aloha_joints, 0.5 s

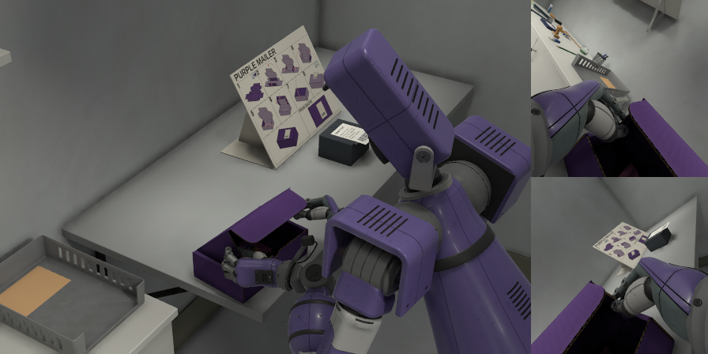R joints 45 36 -60 130 -50 -86 156, 492 -112 122, 90 37 -21, 39 -92 6, 0, tips 16 38 125, 23 53 126, 4 52 124, -12 52 120. L joints 32 26 -45 130 -54 -74 146, 491 107 121, 90 -38 -22, -40 -92 -6, 7, tips 16 -35 125, 22 -59 126, 4 -55 126, -12 -56 120. Torso joints 374. Base. Camera -507 1188 1273, 54 -64 -54, -77 -64 0
[0.557, 0.450, -0.784, 2.264, -0.949, -1.294, 2.541, 0.07, 0.016, -0.035, 0.125, 0.022, -0.059, 0.126, 0.004, -0.055, 0.126, -0.012, -0.056, 0.120, 0.791, 0.620, -1.045, 2.264, -0.877, -1.506, 2.724, 0.00, 0.016, 0.038, 0.125, 0.023, 0.053, 0.126, 0.004, 0.052, 0.124, -0.012, 0.052, 0.120, 0.374, 0.000, 0.000, 0.000]

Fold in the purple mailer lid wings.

[0.561, 0.448, -0.787, 2.257, -0.947, -1.292, 2.539, 0.28, 0.015, -0.026, 0.125, 0.020, -0.071, 0.124, 0.004, -0.067, 0.125, -0.012, -0.067, 0.121, 0.795, 0.622, -1.045, 2.262, -0.862, -1.498, 2.716, 0.00, 0.019, 0.059, 0.117, 0.020, 0.039, 0.121, 0.004, 0.051, 0.124, -0.013, 0.052, 0.121, 0.374, 0.000, 0.000, 0.000]
